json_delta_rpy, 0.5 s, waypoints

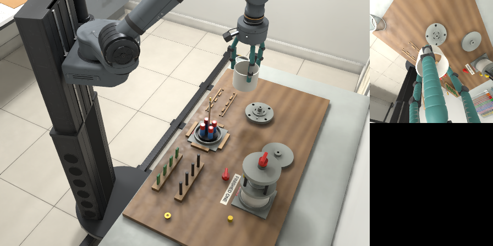R 557 83 231, 1 0 -100, 94 -34 1, 88. Base. Camera 482 -1013 1070, -9 69 -72, 99 13 0

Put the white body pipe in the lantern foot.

{"arm": {"position": {"x": -106.4, "y": -133.5, "z": 66.8}, "rotation": {"roll": -0.1, "pitch": 0.5, "yaw": 0.0}, "grip": 0.62}, "base": {"forward": -0.1, "left": -0.2, "turn_left": 0.0}}
